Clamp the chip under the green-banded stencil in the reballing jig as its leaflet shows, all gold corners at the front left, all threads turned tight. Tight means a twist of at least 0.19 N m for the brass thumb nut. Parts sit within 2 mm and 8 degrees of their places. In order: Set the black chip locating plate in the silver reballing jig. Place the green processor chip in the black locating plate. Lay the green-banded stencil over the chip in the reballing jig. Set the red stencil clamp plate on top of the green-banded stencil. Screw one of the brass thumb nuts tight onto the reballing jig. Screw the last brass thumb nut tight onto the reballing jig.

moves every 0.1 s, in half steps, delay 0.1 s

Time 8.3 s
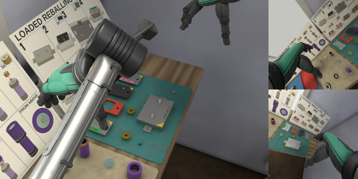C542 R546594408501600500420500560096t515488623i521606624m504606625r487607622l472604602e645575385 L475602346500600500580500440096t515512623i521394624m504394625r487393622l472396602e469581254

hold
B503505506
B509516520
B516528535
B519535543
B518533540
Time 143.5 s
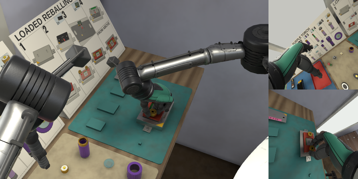C542 R517659400500600501582500557018t515531625i524563625m506563625r490543556l478542551e578596394 L452602324500600500587500451096t515512623i521394624m504394625r487393622l472396602e457581232

R500498500498470500500t500499500m500501500
R502498500500438500500t500498500i500502500m500502500
R502500500500410500500t500498500i500502500m500502500e564486498
R502500498500394500500t500495500i500505500m500505500r500499501l500500501
R502500498500390500500t500494499i500505500r500498503l501498503
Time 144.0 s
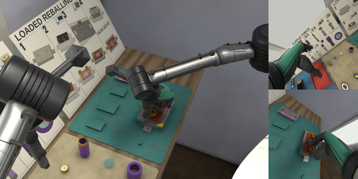C542 R517658401500600500545500589024t515527625i524566625m506566626r490543556l478542551e590594394 L451602324500600500587500451096t515512623i521394624m504394625r487393622l472396602e457581232

R504500498500388500500t500496499r500497505l501498506
R502500498500390500500r500498506l500499503
R502500498500390500500r500500504l501498503
R502500500500390502500r500501504l501499503
R502498500500394502500r500500502l501499503
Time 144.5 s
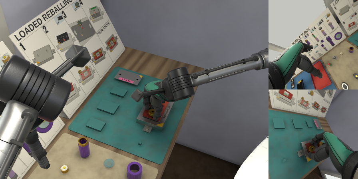C542 R518659401501600500452501587032t515523624i524570625m506570626r490540563l478539556e615595387 L452602324500600500587500451096t515512623i521394624m504394625r487393622l472396602e457581232

R502498500500402502500r500500502
R502500502500406502500r500500502l500500501
R502500502498410502500r500500501l500500501e517502491
R500498504498412504500
R500498502498414504500
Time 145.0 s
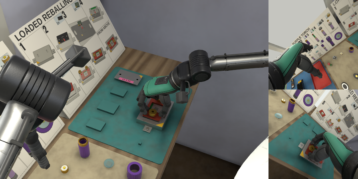C542 R518659400502600501402502521033t515523624i524570625m506570626r490541566l479539559e622595383 L452602324500600500587500451096t515512623i521394624m504394625r487393622l472396602e457581232

R500498502500412502500
R500500500500406500500
R498500500498398500500
R498500500498392500500
R498498500498390500500e407492538
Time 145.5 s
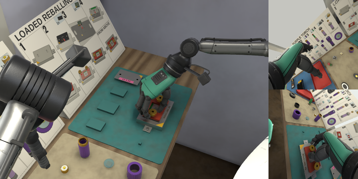C542 R518659401500600501419501442033t515523624i524570625m506570626r490541566l479539559e610595389 L452602324500600500587500451096t515512623i521394624m504394625r487393622l472396602e457581232

R498498500498390498500
R498496502500390498500
R498502498500390498500
R498500498500390498500e405494510
R498500498500390498500
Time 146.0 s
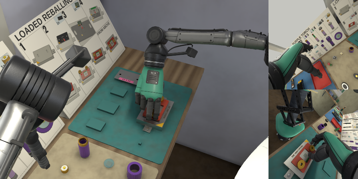C542 R518659401499600500502500400033t515523624i524570625m506570626r490541566l479539559e585594394 L452602324500600500587500451096t515512623i521394624m504394625r487393622l472396602e457581232

R500498500500392498500
R500498498500420496500
R500498500502462496500
hold
hold
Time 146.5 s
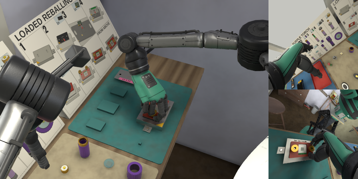C542 R517659400500600500562500422033t515523624i524570625m506570626r490541566l479539559e575594394 L451602324500600500587500451096t515512623i521394624m504394625r487393622l472396602e457581232

Rm500498499
R500498500500502500500t500504500i500496500m500494499
hold
R500500500500504500500i500496500m500496500
R500500500500504500500t500503500i500496500m500496500
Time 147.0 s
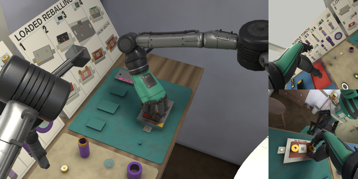C542 R517658401500600500562500421025t515526624i524567625m506565625r490541566l479539559e575594394 L452602324500600500587500451096t515512623i521394624m504394625r487393622l472396602e457581232

R502500500500512500500t500503500i500496500m500501500
R502500502500546500500t500503500i500496500e524496502
R502500502500586500500t500504500i499495500
R500498502500608500500i499500500
R500498500500612502500t500499500i499499500
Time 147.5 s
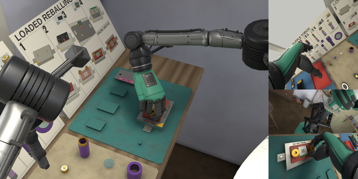C542 R518659401501600500524500403020t515530624i524563626m506566625r490541566l479539559e584594394 L451602324500600500587500451096t515512623i521394624m504394625r487393622l472396602e457581232

R500498500500612502500t501504499i499496499m500497499
R500500500500612502500t501509498i499492498m500494498r500500497l501500498
R500498500500612502500t501513496i498491497m500493497
R502500500500610502500i498491497m500495498r500500497l501500497
R500498500500610502500t501513496i498491497m500495498r500500497l501500497
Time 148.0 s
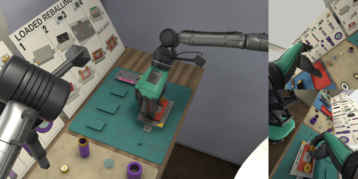C542 R518659401501600500432501426017t515531624i524563626m506564624r490540563l479539558e609595390 L452602324500600500587500451096t515512623i521394624m504394625r487393622l472396602e457581232

R500498500500610502500m500495499
R500498500500602502500r500500497l500500498e562502466
R500498500500592502500r500500497l500500498
R498500500500586502500
R500498500500586500500r500501497l500501498
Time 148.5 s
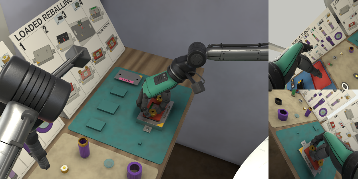C542 R518659401501600500400501507017t515532624i524563626m506564625r490540559l479539554e623595383 L452602324500600500587500451096t515512623i521394624m504394625r487393622l472396602e457581232

R500498500500586500500
R500500502500592500500
R498500502500598500500t503513497r500501499l500501499
R498498502500604500500
R498498502502608498500e415504544
